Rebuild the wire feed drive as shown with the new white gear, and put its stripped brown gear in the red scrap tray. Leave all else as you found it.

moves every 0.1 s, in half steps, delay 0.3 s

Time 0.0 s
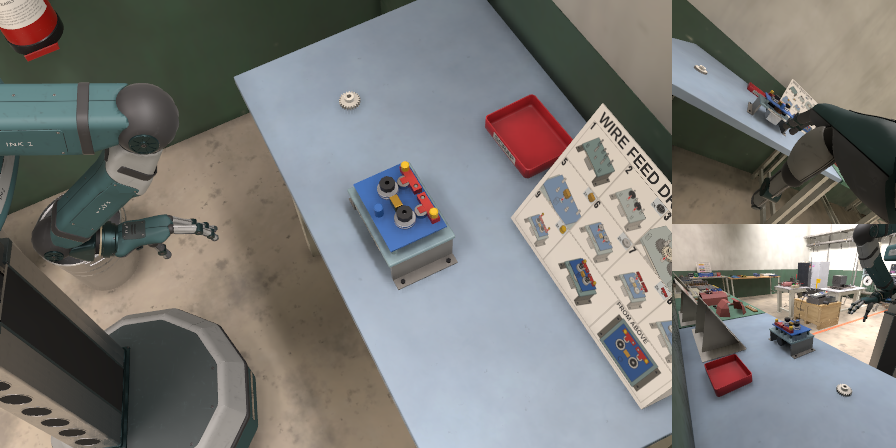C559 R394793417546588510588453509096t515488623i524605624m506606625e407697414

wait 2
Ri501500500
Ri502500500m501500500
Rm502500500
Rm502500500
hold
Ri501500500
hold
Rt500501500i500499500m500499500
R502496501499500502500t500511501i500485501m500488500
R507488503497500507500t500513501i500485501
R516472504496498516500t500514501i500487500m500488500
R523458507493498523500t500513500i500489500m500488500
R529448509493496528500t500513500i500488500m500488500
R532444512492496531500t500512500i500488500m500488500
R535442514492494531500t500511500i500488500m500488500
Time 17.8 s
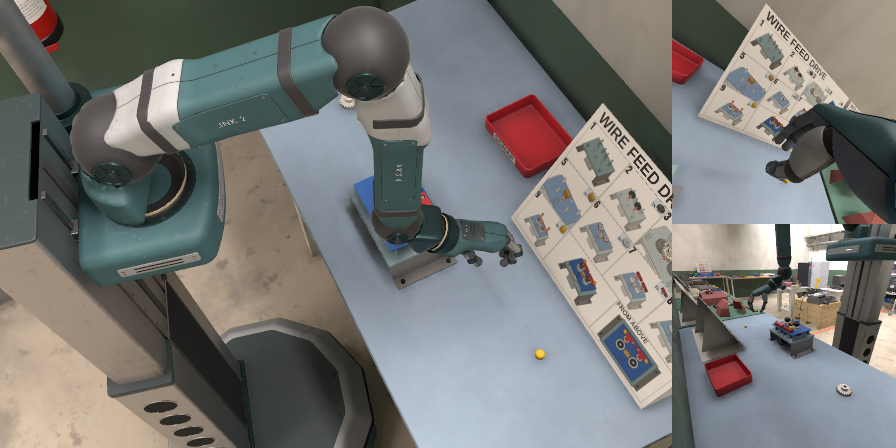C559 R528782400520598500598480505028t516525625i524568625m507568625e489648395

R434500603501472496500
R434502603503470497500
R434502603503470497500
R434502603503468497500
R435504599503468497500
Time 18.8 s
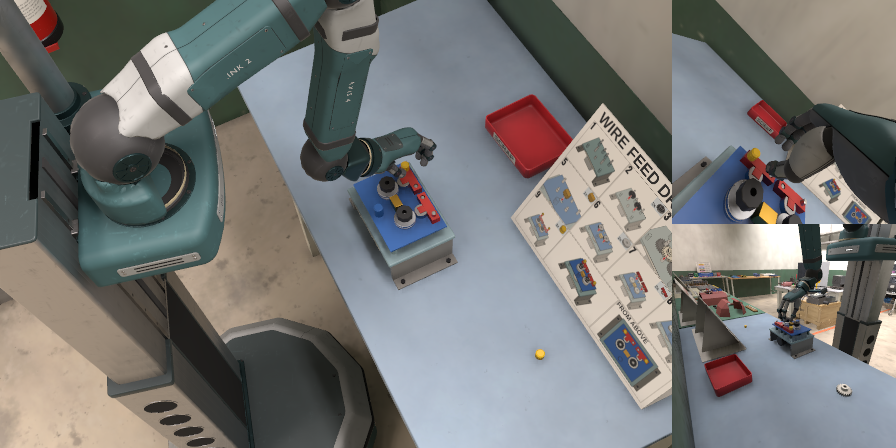C559 R498784448523596513583473549028t515525625i524568625m507568625e480654432

hold
hold
Rt499506500i500495500m500495500
hold
Rt500506500i500495500m500495500
Rt500505500i500495500m500495500
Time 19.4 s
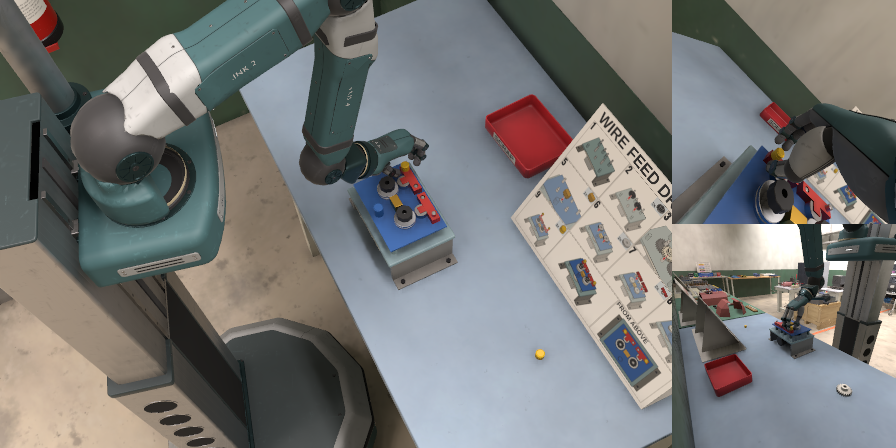C559 R497789450523596514582473550027t516526625i524568625m507567625e480660435

Rt500501500i500495500m500495500
R500500500i500495500m500495500
Ri500495500m500494500
Ri500495500m500500499
Rt500503499i500497500m500498499
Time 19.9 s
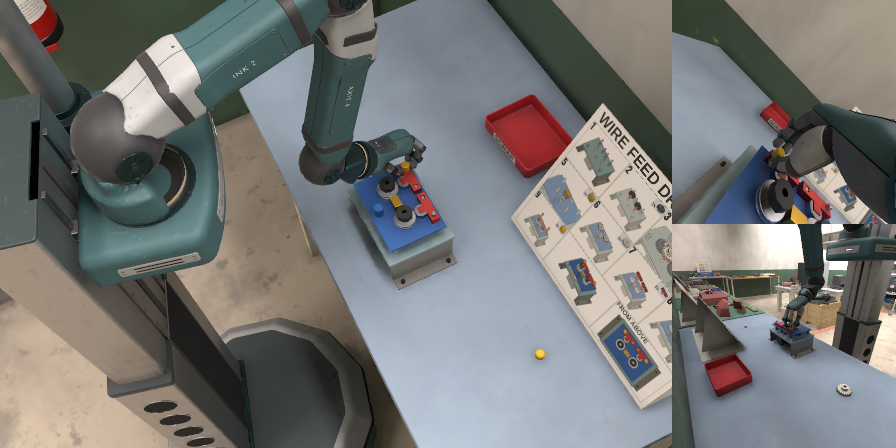C559 R497789450523596514582473550013t515532625i524560625m507560626e480660435

Rt501513496i499496498m499494497
Rt502521493i498492496m499489495
Rt502521493i497491496m499489495
hold
hold
hold
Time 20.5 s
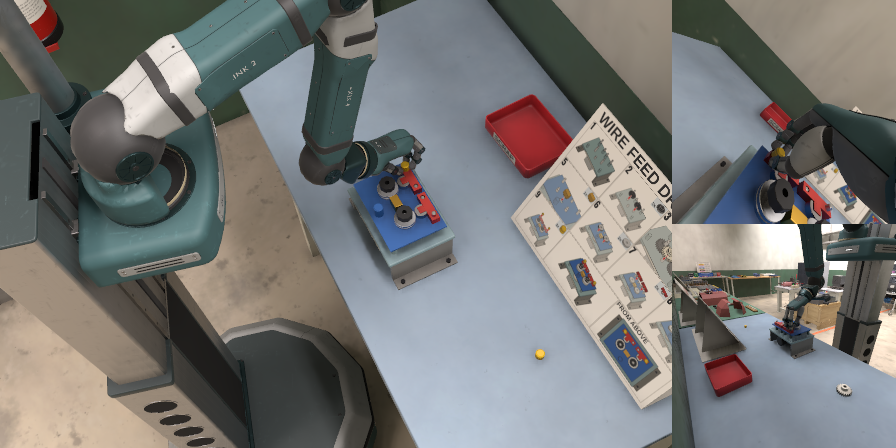C559 R497789450523596514582473550007t515534624i524556625m507557625e480660435

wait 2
R501498503
hold
Rt503520493i498490496
Rt503523491i498489495m499489494
Rt504527489i498487495m499487494
R499496502
R499494502
R501492503m499487493
R501492503
R501490503
R499490502
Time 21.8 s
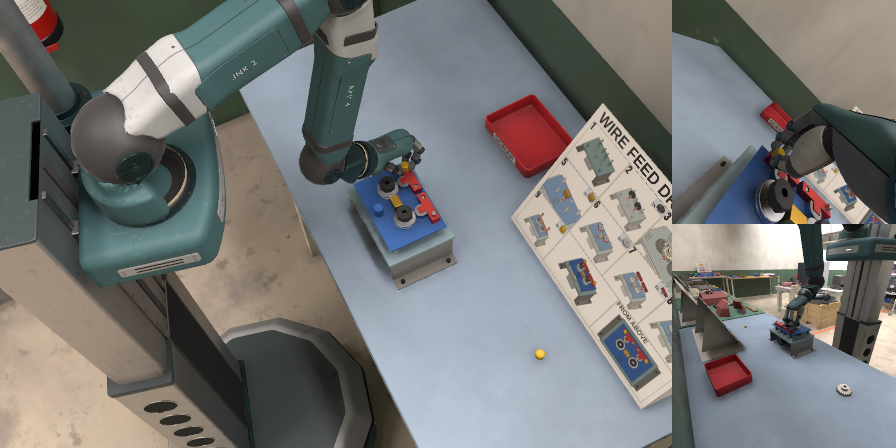C559 R497789450522596514582474550006t514535624i525554625m507556626e480659435

R501492503
R502494501
R502494501
R498494499
R498494499t504520492i497492496m499492496
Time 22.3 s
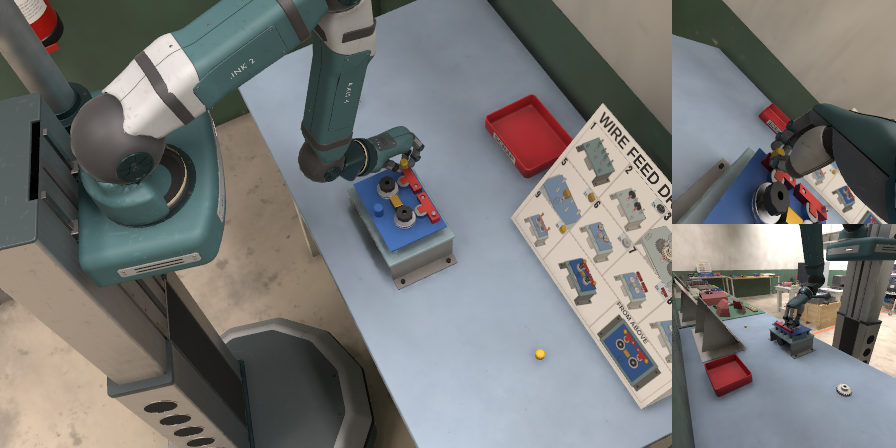C559 R497787450523596514582473550006t514534624i525555625m507555625e480658435

R498494499t504519493
hold
hold
hold
R501486503500498500500t501515495i497492497m499494497
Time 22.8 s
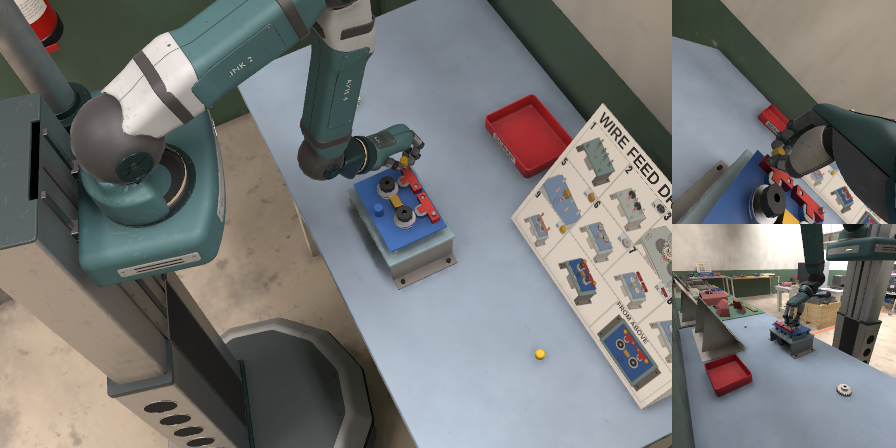C559 R497785450523596514582473550006t516535624i525556625m507556625e479656434

R501474513t500513496i498493498m499495498
R501472541497490503500t500512496
R500482571494484509500t500511497m500496499
R501494595492480510500
R502504604492480510500m500495498
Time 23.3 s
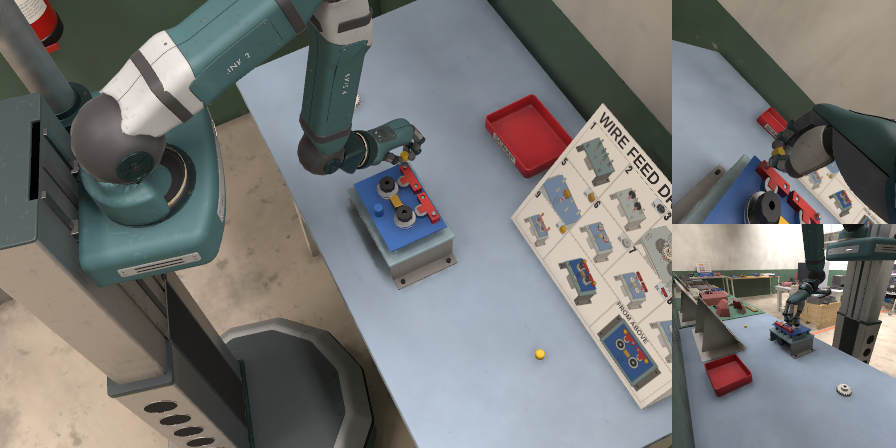C559 R497782452522596514582474551007t516534624i524557625m506556625e478653435

R501518606493480508500t501513496
R501534601494482509500
R499552596495484507500
R498564592496486505500
R498568587499488504500t501512496
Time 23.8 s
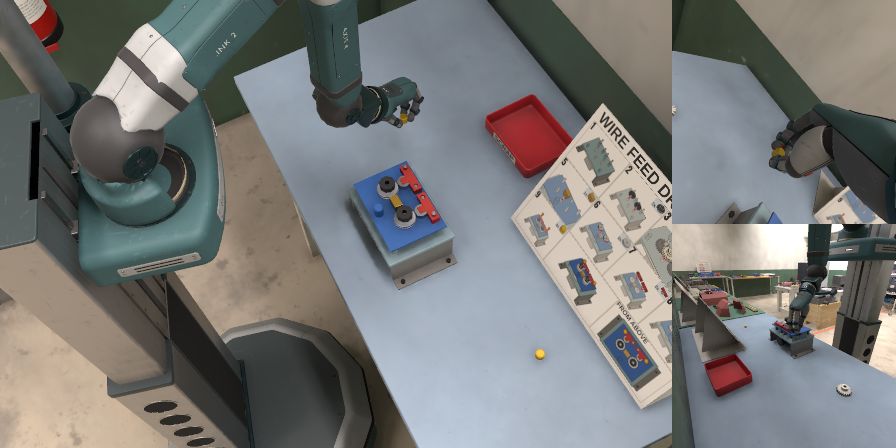C559 R498785478512599510572484567007t515534624i524556625m506556626e468649446

R499570585499488504500
R499570585497488503500
R498570581497490503500
R498568559499492502500
R499562534500496500500
